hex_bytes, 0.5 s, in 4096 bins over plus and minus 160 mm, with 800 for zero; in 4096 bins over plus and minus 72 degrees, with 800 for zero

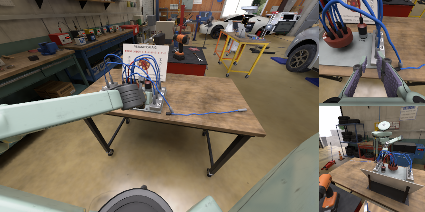R -63 350 465, 12 60 79, 99 -2 -14, 25. Base. Head -29 41. Camera 1349, 0 66 75, 100 0 0

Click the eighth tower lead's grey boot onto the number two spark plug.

71CC088F3AD571058ACA8800800800800800
